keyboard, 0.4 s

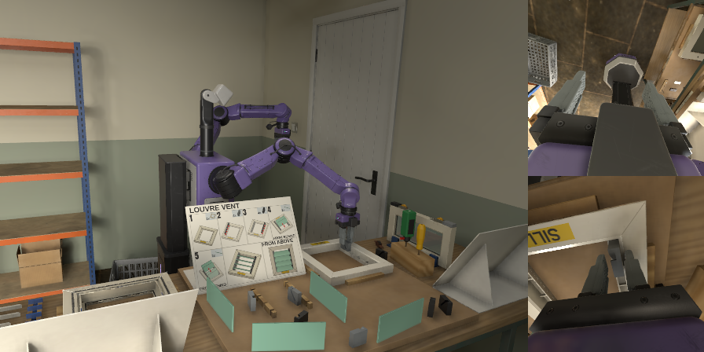R 372 634 1618, 0 100 0, 90 0 44, 29. L 105 337 2167, 0 100 0, 41 0 -91, 94. Base. Camera 708, 1 22 98, 100 -3 0

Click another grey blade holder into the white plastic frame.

R> a26 r38 s45 z7
